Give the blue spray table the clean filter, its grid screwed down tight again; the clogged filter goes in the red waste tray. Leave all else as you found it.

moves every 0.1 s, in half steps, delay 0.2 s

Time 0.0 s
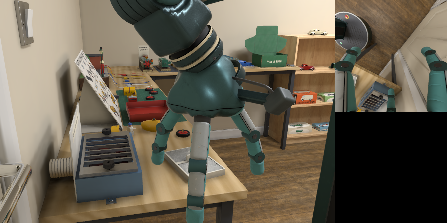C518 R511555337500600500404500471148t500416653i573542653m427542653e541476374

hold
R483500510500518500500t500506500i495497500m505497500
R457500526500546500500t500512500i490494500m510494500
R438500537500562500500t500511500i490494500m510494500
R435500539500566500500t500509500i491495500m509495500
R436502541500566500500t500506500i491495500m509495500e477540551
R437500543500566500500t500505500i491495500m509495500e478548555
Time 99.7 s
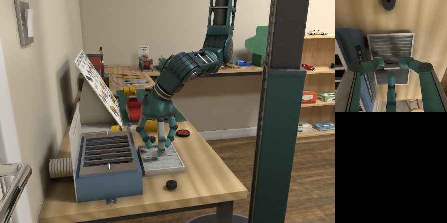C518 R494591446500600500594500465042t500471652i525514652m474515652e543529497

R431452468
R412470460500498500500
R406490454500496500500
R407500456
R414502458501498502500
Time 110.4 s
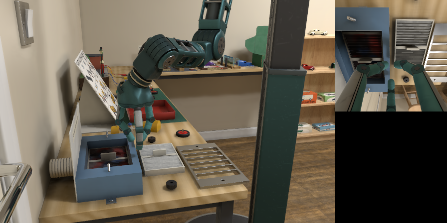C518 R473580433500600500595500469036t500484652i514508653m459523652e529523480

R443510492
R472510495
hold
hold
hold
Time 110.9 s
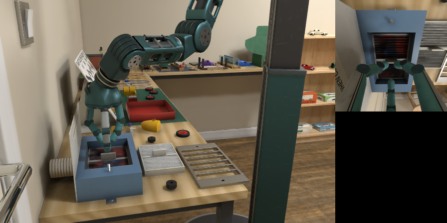C518 R460581430500600500595500469036t500484652i514508653m459523652e520517474

R500500500500498500500
hold
hold
hold
hold
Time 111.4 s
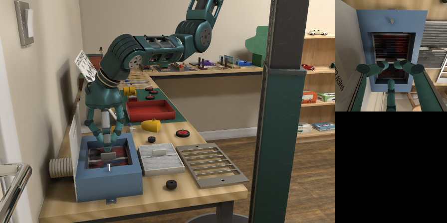C518 R460581430500600500595500470036t500484652i514508653m459523652e520518474

hold
R500502500
hold
R500502500
hold
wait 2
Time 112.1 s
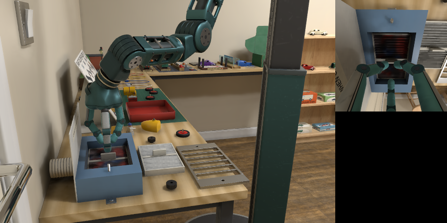C518 R460581430500600500595500470036t500484652i514508653m459523652e520518474

R502518499t500493500i506503499m505497500
R502534499m510494500
R500536500i505503500m510494500
R500528500m510494500
R500524500m510494500
R500522500m510494500
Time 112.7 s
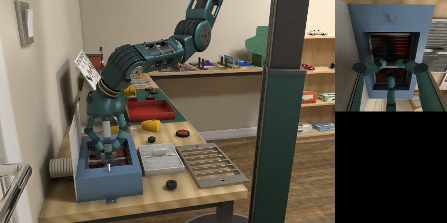C518 R460588430500600500595500470037t500477652i519511652m470518652e519517473

R500514500t500503499i496498498m502499499
Rt500508497i489494495m507496496
Rt500499500i501500500m503498500
Rt500501499i498499499m505497499
Rt500499502i502501503m498501502
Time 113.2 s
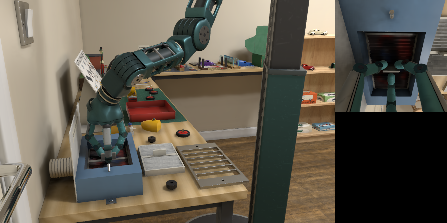C518 R460591430500600500595500470021t500482651i514508650m480512650e519516473

Rt500502501i499499501m502499501
Rt500502501i499499501
Rt500504500i497498500m503498500
Rt500504500i497498500m504498500
Rt500504500i497498500m504498500
